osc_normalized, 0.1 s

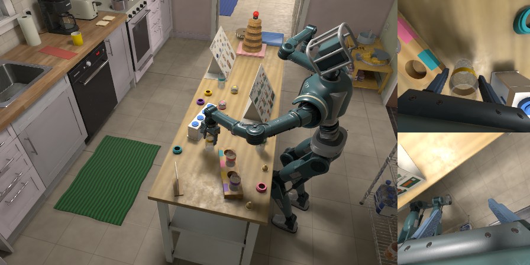R 304 -485 254, 0 0 -100, 0 -100 0, 110. L 498 431 77, 0 0 -100, 98 -18 0, 67. Base. Camera -170 1525 1297, 42 -61 -67, -83 -56 0

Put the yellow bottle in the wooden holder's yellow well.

[0.000, 0.000, 0.000, 0.000, 0.000, 0.000, -1.00, 0.000, 0.001, -0.004, 0.000, 0.000, 0.000, 0.12, 0.000, 0.000, 0.000]
